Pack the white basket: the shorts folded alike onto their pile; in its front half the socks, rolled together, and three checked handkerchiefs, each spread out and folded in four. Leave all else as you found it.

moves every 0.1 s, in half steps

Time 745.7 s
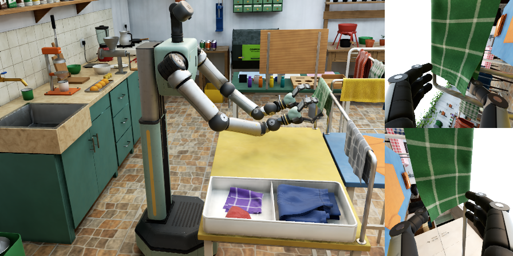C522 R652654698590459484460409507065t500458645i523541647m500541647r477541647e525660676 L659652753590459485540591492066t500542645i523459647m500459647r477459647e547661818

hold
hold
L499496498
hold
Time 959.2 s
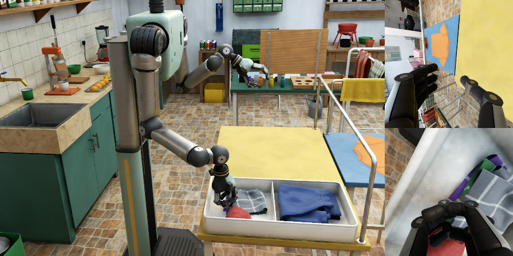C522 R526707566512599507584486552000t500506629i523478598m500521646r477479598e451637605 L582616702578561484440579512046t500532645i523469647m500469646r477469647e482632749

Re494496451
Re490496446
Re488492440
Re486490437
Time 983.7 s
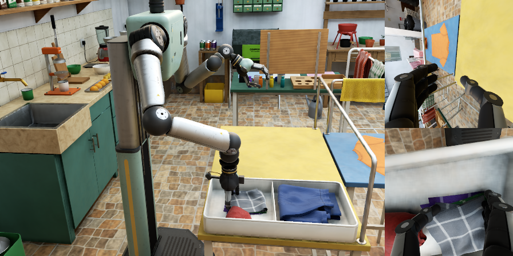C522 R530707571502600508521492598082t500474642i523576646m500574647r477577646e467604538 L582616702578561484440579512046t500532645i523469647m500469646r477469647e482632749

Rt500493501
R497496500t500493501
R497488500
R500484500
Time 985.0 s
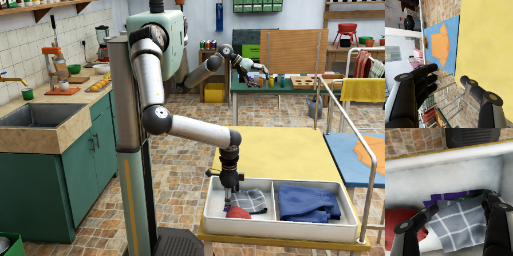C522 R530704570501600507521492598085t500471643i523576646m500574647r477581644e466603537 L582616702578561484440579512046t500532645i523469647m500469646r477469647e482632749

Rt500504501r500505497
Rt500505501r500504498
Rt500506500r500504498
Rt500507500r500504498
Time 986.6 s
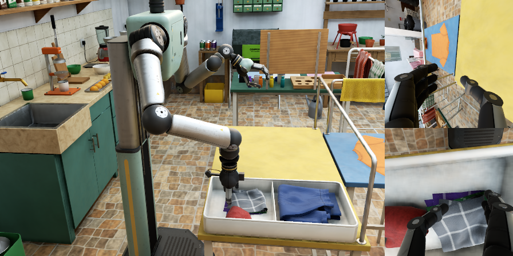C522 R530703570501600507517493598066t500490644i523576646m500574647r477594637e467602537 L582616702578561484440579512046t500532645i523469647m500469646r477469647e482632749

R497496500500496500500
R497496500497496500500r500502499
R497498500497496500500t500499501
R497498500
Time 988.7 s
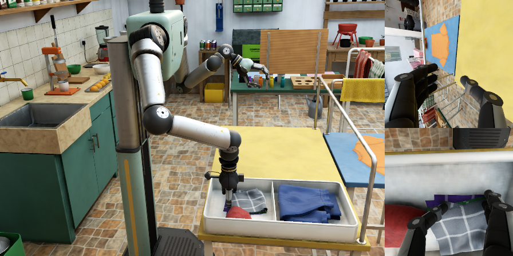C522 R529705569501600504510496599067t500489645i523576646m500574647r477590639e467603538 L583616702578561484440579512046t500532645i523469647m500469646r477469647e482632749

R498508501
hold
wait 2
Rt500496500
hold
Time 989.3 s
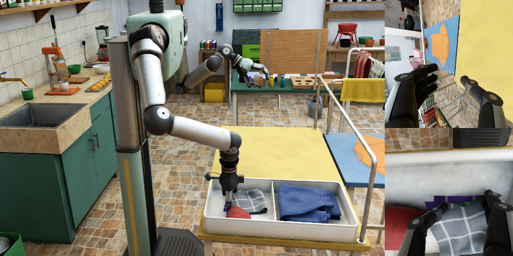C522 R530706569500600503511497599068t500489644i523576646m500574647r477590639e468604538 L582616702578561484440579512046t500532645i523469647m500469646r477469647e482632749

hold
Rt500496500
Rt500496500
hold
Rt500496500
Rt500496500
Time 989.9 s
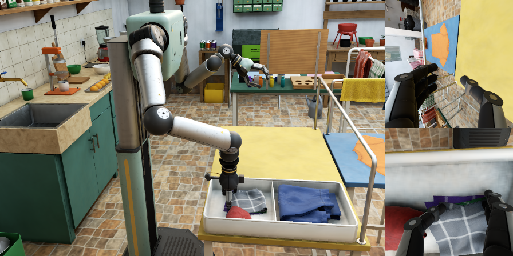C522 R530706569500600504511496599071t500485644i523576646m500574647r477590639e468604538 L582616702578561484440579512046t500532645i523469647m500469646r477469647e482632749

Rt500496500
Rt500495500
Rt500495500
Rt500495500
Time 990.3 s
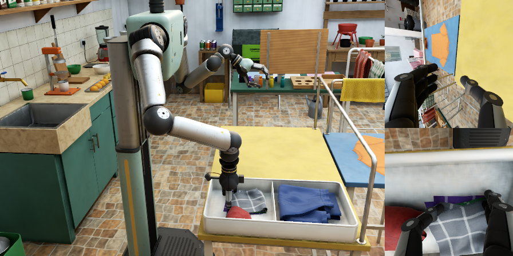C522 R530707569500600504511496599075t500482643i523576646m500574647r477590639e468604538 L582616702578561484440579512046t500532645i523469647m500469646r477469647e482632749

Rt500494500
Rt500494500
Rt500494500
Rt500494500
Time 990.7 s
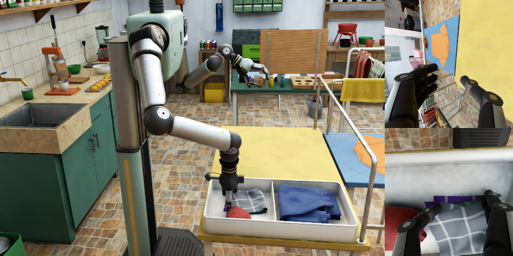C522 R530707569500600504511496599081t500476643i523576646m500574647r477590639e468604538 L582616702578561484440579512046t500532645i523469647m500469646r477469647e482632749

hold
hold
hold
hold
R497494503
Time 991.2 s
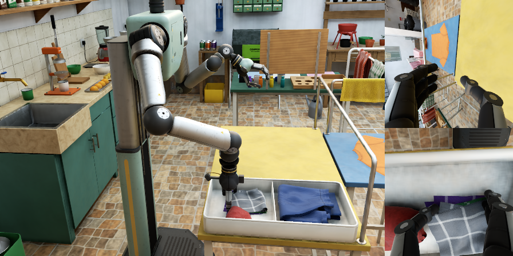C522 R529707569500600504511496599085t500471643i523576646m500574647r477590639e468604538 L582616702578561484440579512046t500532645i523469647m500469646r477469647e482632749

R497488503
R498486501
R500484500
R498482501
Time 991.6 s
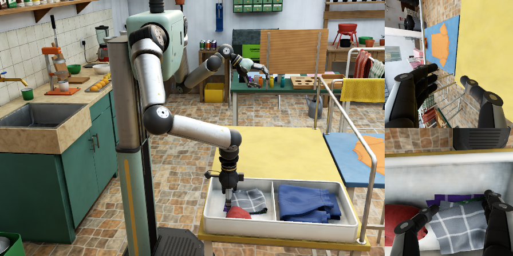C522 R529704569500600503511497599085t500471643i523576646m500574647r477590639e467603537 L582616702578561484440579512046t500532645i523469647m500469646r477469647e482632749

R500484503
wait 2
R498498501
hold
Rm500502499r500496503
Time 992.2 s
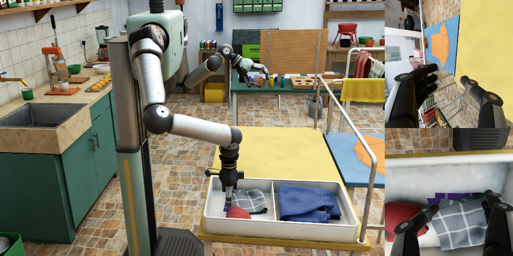C522 R529702569500600503511497599085t500471643i523576646m500574647r477590639e467602537 L582616702578561484440579512046t500532645i523469647m500469646r477469647e482632749

Rr500494504
hold
Rr500496502
hold
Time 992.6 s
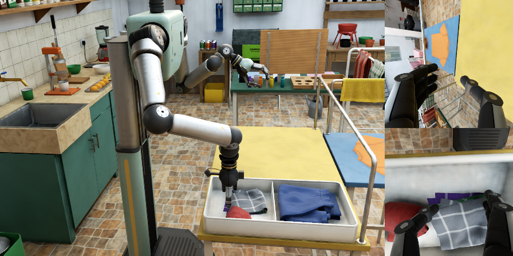C522 R529702569500600503511497599087t500471643i523576646m500576646r477584643e467602537 L582616702578561484440579512046t500532645i523469647m500469646r477469647e482632749

Rt500501500r500498501
Rr500497502
hold
Rt500501500r500498501
Rt500501499r500501500
Rr500501499
Rr500502499
Rr500502499
Rr500501499
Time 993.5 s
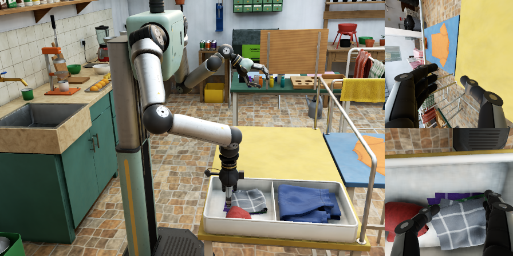C522 R529702569500600503511497599085t500473642i523576646m500576646r477583644e467602537 L582616702578561484440579512046t500532645i523469647m500469646r477469647e482632749

Rr500501499
R498498501500498497500r500502499
Rr500499500
R498498501500500497500r500499501
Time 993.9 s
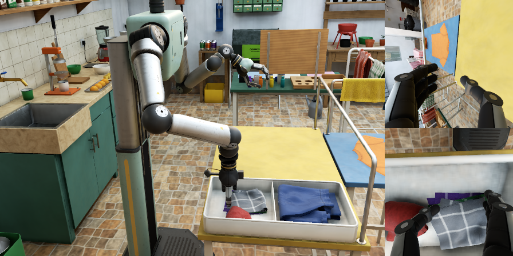C522 R529702569501600503510496599085t500473642i523576646m500576646r477585642e467602537 L582616702578561484440579512046t500532645i523469647m500469646r477469647e482632749

R500498503499500496500r500501499
Rr500500499
R497498503500498497500r500502499
R497498503500498497500r500499501
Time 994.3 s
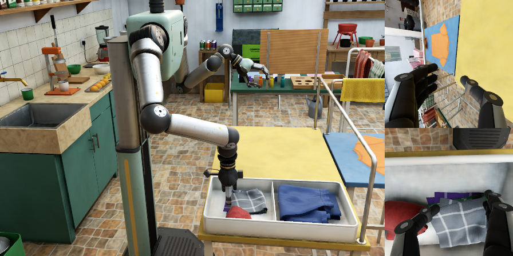C522 R529702569504600503509496600085t500473642i523576646m500576646r477586642e465601536 L582616702578561484440579512046t500532645i523469647m500469646r477469647e482632749

R498498504500498497500r500497501
Rr500501499
R500498503500500497500r500502499
R500498503499500496500r500499501
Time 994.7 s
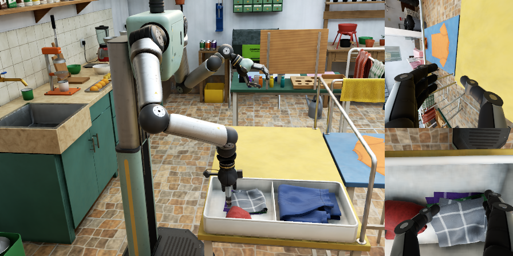C522 R530702570506600504508496600085t500473642i523576646m500576646r477586642e464601536 L583616702578561484440579512046t500532645i523469647m500469646r477469647e482632749

R498498504t500499501r500498501
R498498504500498497500t500499500r500501499
R498498504500498497500r500502499
R498498504500498497500r500499500
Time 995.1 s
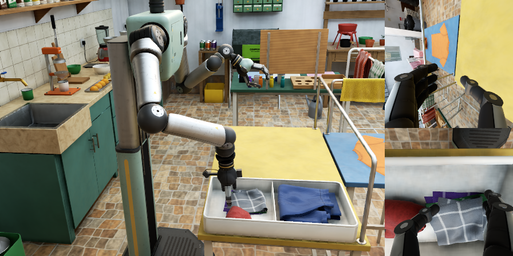C522 R530702570508600504507496600086t500472642i523576646m500576646r477586642e463601535 L582616702578561484440579512046t500532645i523469647m500469646r477469647e482632749

R499498506499498496500r500499501
R499498506499498496500r500500499
R501498507501500494500r500499500
R499498508r500501499
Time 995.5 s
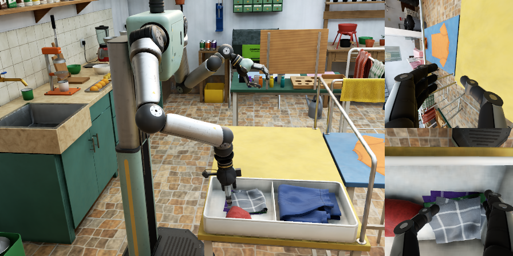C522 R530702572511599504506495600086t500472642i523576646m500576646r477583643e462600535 L582616702578561484440579512046t500532645i523469647m500469646r477469647e482632749

R499498508500498497500r500497502
R500498510500496497500
R500498510499498496500r500497501
R499498508501500494500r500500499
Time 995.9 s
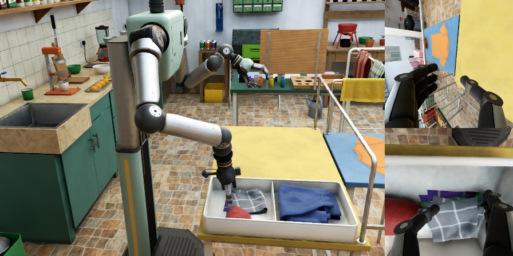C522 R530702573514599504505495600086t500472642i523576646m500576646r477581644e461600535 L583616702578561484440579512046t500532645i523469647m500469646r477469647e482632749

R499498506t500501500r500501499
Rr500498501
Rr500496502
Rr500497502
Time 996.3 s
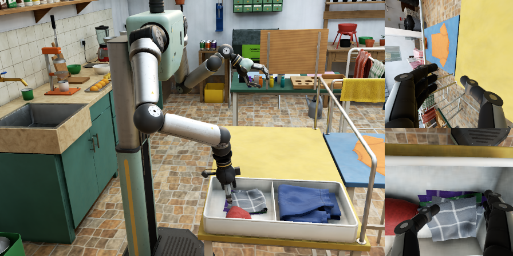C522 R531702574514599505505495600085t500473642i523576646m500576646r477579645e460600535 L582616702578561484440579512046t500532645i523469647m500469646r477469647e482632749

Rm500502499r500496502
Rm500500499r500500499
Rr500501499
Rm500498500r500500499
Rm500497501r500497501
Rm500496501
Rr500496501
Rm500497501r500497501
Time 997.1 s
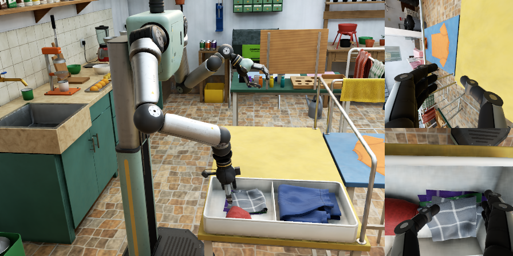C522 R531702574514599505505495600081t500473642i523576646m500572646r477574646e460600535 L582616702578561484440579512046t500532645i523469647m500469646r477469647e482632749

Rm500497501r500497501
Rm500497501r500497501
Rt500499500
Rm500498500
Rr500498500
Rm500501499r500501499
Rm500498500r500499500
Rt500500501r500498501
Rm500497501r500497501
Rm500497501
hold
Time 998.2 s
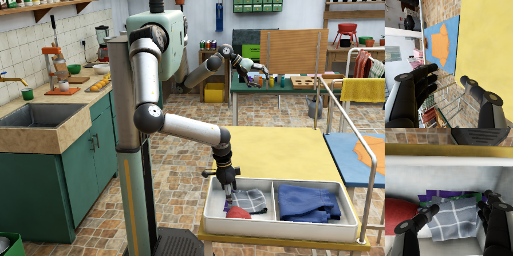C522 R531702574514599505505495600076t500472643i523576646m500565648r477568647e460600535 L582616702578561484440579512046t500532645i523469647m500469646r477469647e482632749

Rr500499500
Rm500499500r500499500
Rr500499500
Rt500499500r500499500
Rm500499500r500499500
Rr500499500
Rr500499500
Rr500501499
Rm500499500r500499500
Rr500498500
hold
Rm500499500r500498500
Rr500498500
Rr500498500
Rm500499500r500498500
Rr500498500
Rr500498500
Rm500499500r500498500
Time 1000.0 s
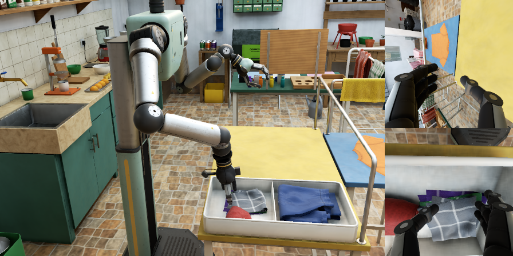C522 R531702574514599505505495600072t500471643i523576646m500560648r477560647e460600535 L582616702578561484440579512046t500532645i523469647m500469646r477469647e482632749

Rr500498500
Rr500498500
Rm500498500r500497500
Rm500494501r500494501
Rm500494501r500494501
Rm500494501r500494501
Rm500494501r500494501
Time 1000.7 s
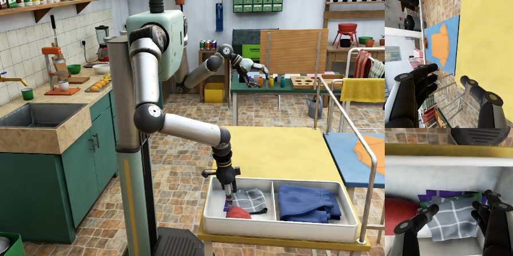C522 R531702574514599505505495600066t500471643i523576646m500555649r477553648e460600535 L582616702578561484440579512046t500532645i523469647m500469646r477469647e482632749

Rt500499501r500494501
Rr500496500
Rm500498500
Rt500499501r500498500
Rr500498500
Rt500499500m500499499
Rt500499500
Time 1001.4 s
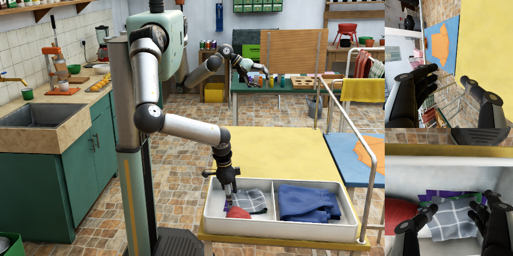C522 R531702574514599505505495600062t500469644i523576646m500549649r477546649e460600535 L582616702578561484440579512046t500532645i523469647m500469646r477469647e482632749

Rm500498500
Rm500498500r500499499
R498502501m500497500
R497506503r500499499
R497506503r500498499
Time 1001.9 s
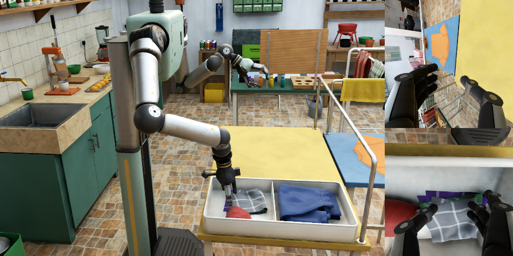C522 R530703574515599505505495600060t500468644i523576646m500546649r477545648e460600535 L582616702578561484440579512046t500532645i523469647m500469646r477469647e482632749

R497506503499500498500m500499499
R497508503r500498499
R497508503m500499499r500498499
R498508501m500498500r500498500
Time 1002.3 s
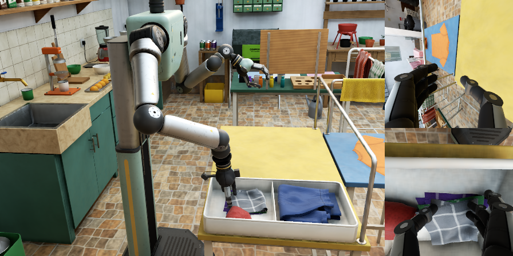C522 R530705574515599504505495600059t500468645i523576646m500545648r477542647e460601535 L582616702578561484440579512046t500532645i523469647m500469646r477469647e482632749

R497508503497500500500t500499500m500497499
R497506503r500499500
R498506501
Rm500498500
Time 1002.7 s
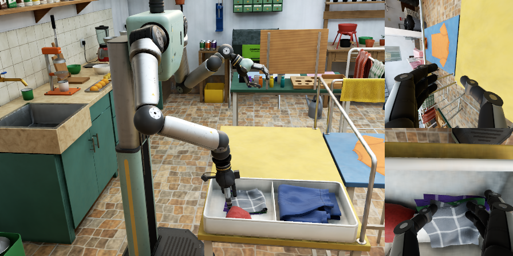C522 R530706574515599503505496600057t500468644i523576646m500543647r477541647e460602536 L582616702578561484440579512046t500532645i523469647m500469646r477469647e482632749

Rm500498500
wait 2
Rm500506500r500506500
hold
Rm500506500r500506500
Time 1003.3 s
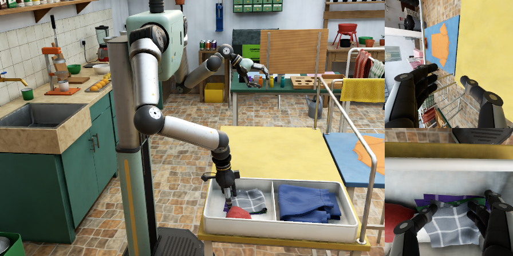C522 R530706574515599503505496600060t500468644i523576646m500546647r477545647e460602536 L582616702578561484440579512046t500532645i523469647m500469646r477469647e482632749

Rm500506500r500506500
Rm500506500r500506500
Rm500506500r500506500
Rm500505500r500505500
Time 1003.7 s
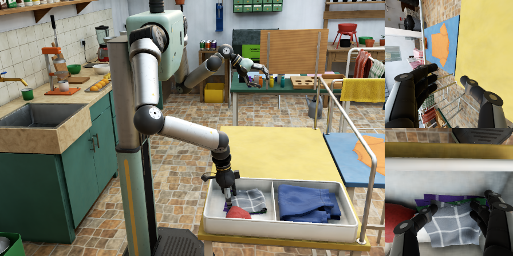C522 R530706574515599503505496600064t500468644i523576646m500550647r477551647e460602536 L582616702578561484440579512046t500532645i523469647m500469646r477469647e482632749

Rm500505500r500504500
R497502503r500504500
Rt500500501m500504500
Rm500504500r500503500
Rr500503500
Rt500501500m500504500
Rr500503500
Rm500503500
Rm500503500
Rm500503500r500502500
Rm500503500r500502500
Rm500503500r500502500
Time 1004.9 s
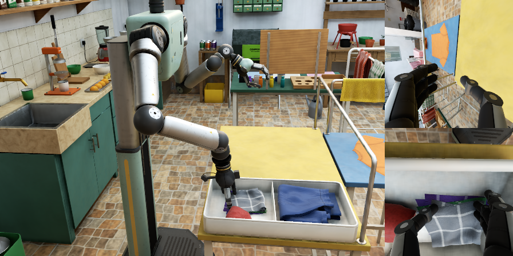C522 R530706574515599503505496600071t500470644i523576646m500558647r477560647e460602536 L582616702578561484440579512046t500532645i523469647m500469646r477469647e482632749

Rm500503500r500502500
Rm500503500r500502500
Rm500503500r500502500
Rm500503500r500502500
Rm500503500r500502500
Rt500501500m500503500r500502500
Rm500503500r500502500
Rm500503500r500502500
Rm500503500r500502500
Rm500503500r500502500
Rm500503500r500502500
Rm500504500r500502500
Rm500504499r500503500
Rt500500499
hold
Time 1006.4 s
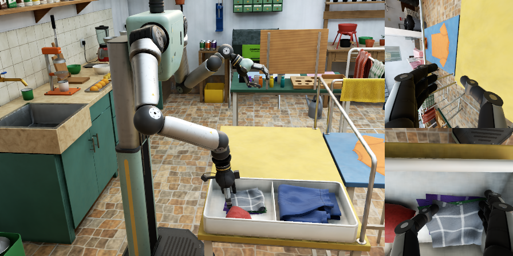C522 R530706574515599503505497600080t500471643i523576646m500569647r477569647e460602536 L582616702578561484440579512046t500532645i523469647m500469646r477469647e482632749

hold
Rt500501500
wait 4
R498496501
R498492501
R498486501
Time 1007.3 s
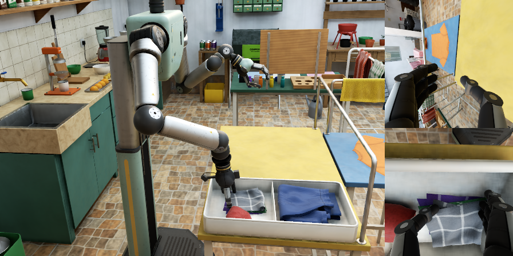C522 R530706574515599503505496600080t500472643i523576646m500569647r477569647e460602536 L582616702578561484440579512046t500532645i523469647m500469646r477469647e482632749

R498482501
R498478501
R498476501
R498474501
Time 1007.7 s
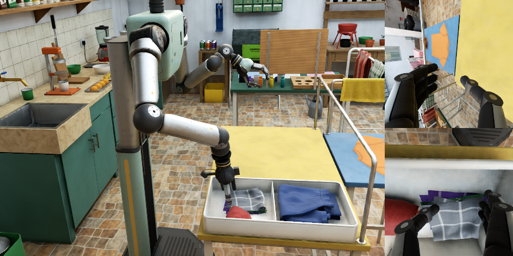C522 R530702574515599503505496600079t500472643i523576646m500569647r477569647e460600534 L582616702578561484440579512046t500532645i523469647m500469646r477469647e482632749

R498480501
R498492501
hold
R498498501
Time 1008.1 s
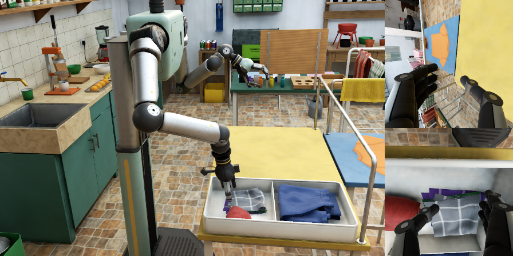C522 R530699574515599503505496600079t500472643i523576646m500569647r477569647e460599534 L582616702578561484440579512046t500532645i523469647m500469646r477469647e482632749

R498490501
R497480503
R497472503
R497468503500502500500
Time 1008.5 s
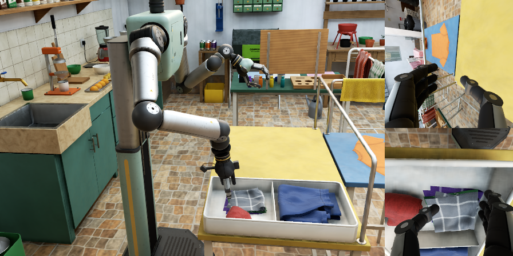C522 R530696574515599503505496600079t500472643i523576646m500569647r477569647e460598533 L582616702578561484440579512046t500532645i523469647m500469646r477469647e482632749

R494466502504506505500
R494464502506510511500
R494460502507512512500
R493458503507512512500
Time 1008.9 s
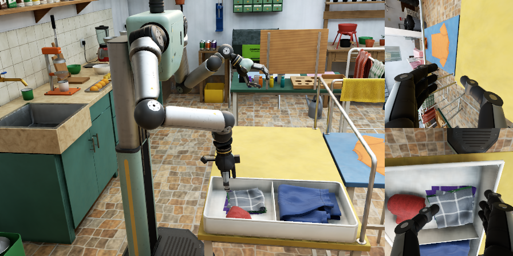C522 R528687574509599507513492599079t500472643i523576646m500569647r477569647e462596532 L583616702578561484440579512046t500532645i523469647m500469646r477469647e482632749

R491454502507512512500e518482491
R488452502506512511500e520472487
R488466502505510509500e517476489
R494486502
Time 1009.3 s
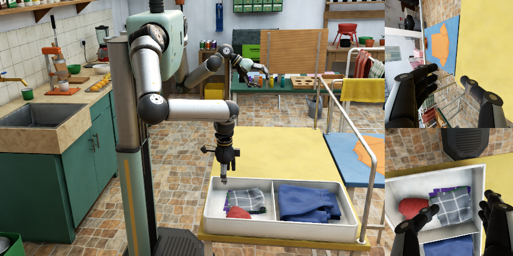C522 R526679574502599510521490597079t500472643i523576646m500569647r477569647e465590529 L582616702578561484440579512046t500532645i523469647m500469646r477469647e482632749

hold
hold
R497486503502502499500t500493502i500495501m500494500r500494500e499486493
R494474502504506499500t500462503i500491501m500497500r500497500e497468484 Lt500504500i500496500m500496500r500496500
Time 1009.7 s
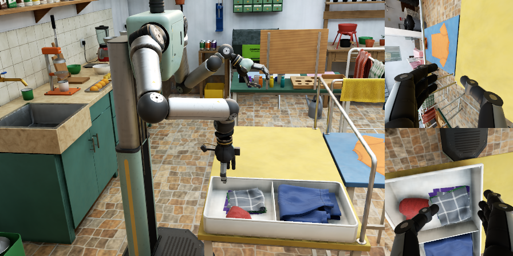C522 R526677574503599511522489597079t500469644i523573647m500566647r477566647e465589528 L583616702578561484440579512046t500532645i523469647m500469646r477469647e482632749

R491468502506508498500t500458502i500495501m500502500r500502500e495462481 Lt500507500i500493500m500493500r500493500
R490468503506508498500t500464500i500502500m500508500r500508499e491462482 Lt500511500i500490500m500490500r500490500
R490470503506506498500t500478498m500508500r500508500e489470486 Lt500512500i500488500m500489500r500488500
R493470503506508498500t500488498r500504500 Lt500513500i500488500m500488500r500488500
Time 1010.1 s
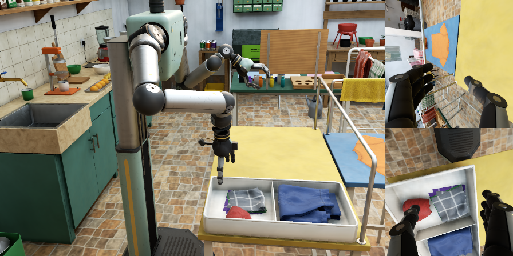C522 R525671575505599515527484595125t500430646i523573647m500573647r477573647e463581524 L582616702578561484440579512063t500541645i523460647m500460647r477460647e482632749

R491470502506508498500i500501500 Lt500513500i500488500m500488500r500488500
R491470502506508498500 Lt500513500i500488500m500488500r500488500
R490468503506508498500 Lt500513500i500488500m500488500r500488500
R490470503506508498500 Lt500513500i500488500m500488500r500488500
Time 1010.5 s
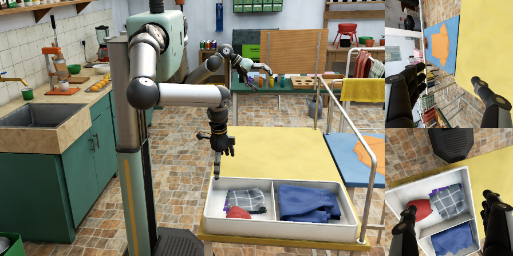C522 R523664575507598519533479592126t500424645i523574647m500574647r477574647e459575522 L582616702578561484440579512095t500557646i523444647m500444647r477444647e483632750

R491470505506508498500 Lt500514499i500488499m500488499r500488499
R491470505507508497500 Lt500512499i500488499m500488499r500488499
R490470503507510497500 Lt500510500i500489499m500490500r500489499
R489470506506510495500 Lt500508501i500491500m500493501r500492500
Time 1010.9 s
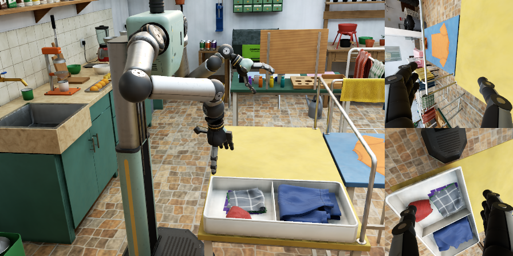C522 R521657576511597524540474588126t500424645i523574647m500574647r477574647e454569520 L582616702578561484440579512123t500570645i523429646m500430646r477430646e483632750

R491470508505510496500 Lt500506500m500495500r500495500
R489470506506510498500 Lt500504499
R491470508507508497500
R489470509506508495500 Lm500499500
